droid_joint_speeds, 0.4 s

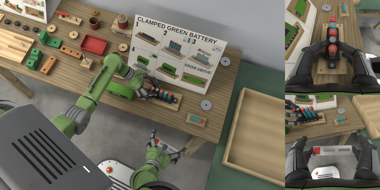R joints -47 -67 36 117 115 69 -41, 332 -151 976, 76 -7 -64, -9 -100 0, 126, tips 18 -74 147, 18 74 147, -18 62 146, -18 -62 146. L joints 1 8 25 51 81 -99 29, 549 14 910, 8 -76 -64, -99 -11 0, 13, tips 17 14 148, 18 -15 147, -18 -36 146, -18 36 146. Torso joints 840. Base. Camera 104 -155 2087, 32 17 -93, 45 -89 -1

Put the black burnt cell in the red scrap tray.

[0.00, 0.00, 0.00, 0.00, 0.00, 0.00, 0.00, 0.00, 0.000, 0.000, 0.000, 0.000, 0.000, 0.000, 0.000, 0.000, 0.000, 0.000, 0.000, 0.000, 0.00, -0.05, 0.08, 0.06, 0.02, -0.07, 0.10, 1.00, 0.005, -0.008, -0.009, 0.000, 0.010, -0.005, 0.000, 0.000, 0.000, 0.000, 0.000, 0.000, 0.000, 0.000, 0.000, 0.000]
